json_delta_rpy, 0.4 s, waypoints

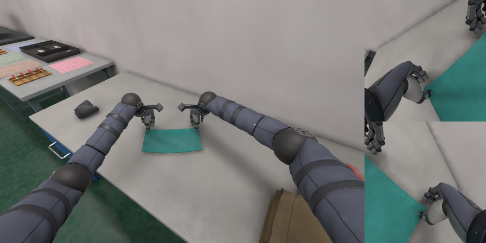R 713 -64 839, -11 0 -99, 97 21 -10, 29, tips 15 25 124, 21 69 125, 4 69 126, -13 68 121, -28 68 109. L 706 160 840, -11 -1 -99, -98 14 10, 29, tips 15 -25 124, 21 -70 126, 4 -68 126, -13 -68 122, -28 -69 109. Base. Head 0 42. Camera 134 0 1389, 74 0 -67, 0 -100 0

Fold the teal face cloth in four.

{"right": {"position": {"x": 1.1, "y": -1.5, "z": 5.6}, "rotation": {"roll": 0.0, "pitch": -0.6, "yaw": 0.0}, "grip": 0.31, "thumb": {"thumb_x": 0.0, "thumb_y": -1.4, "thumb_z": 0.0}, "index": {"index_x": 0.1, "index_y": 0.8, "index_z": 0.0}, "middle": {"middle_x": 0.0, "middle_y": 0.7, "middle_z": 0.0}, "ring": {"ring_x": 0.0, "ring_y": 2.3, "ring_z": 0.2}, "little": {"little_x": 0.9, "little_y": 3.9, "little_z": -0.4}}, "left": {"position": {"x": 0.5, "y": 0.1, "z": 5.8}, "rotation": {"roll": 0.1, "pitch": -0.6, "yaw": 0.0}, "grip": 0.34, "thumb": {"thumb_x": 0.3, "thumb_y": 3.3, "thumb_z": 0.0}, "index": {"index_x": 0.0, "index_y": -1.6, "index_z": -0.1}, "middle": {"middle_x": 0.0, "middle_y": -3.4, "middle_z": -0.6}, "ring": {"ring_x": 0.5, "ring_y": -4.2, "ring_z": -0.7}, "little": {"little_x": 0.5, "little_y": -5.2, "little_z": 0.0}}}
